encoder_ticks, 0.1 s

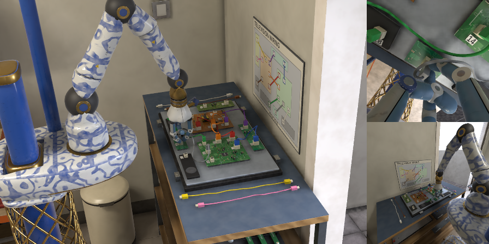R joints -4 24 1 131 9 26 83, 395 45 65, -1 7 -100, 7 -100 -7, 17, tips 0 27 99, 11 3 149, -8 8 150. Torso joints 591. Base. Camera 107 -1582 1053, 16 86 -49, 97 -22 -6
2004,2321,2058,3540,2145,2340,2991,17,0,27,99,11,3,149,-8,8,150,591,0,0,2048

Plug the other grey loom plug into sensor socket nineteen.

2002,2301,2055,3538,2144,2362,2994,0,0,28,101,2,3,146,0,2,146,591,0,0,2048
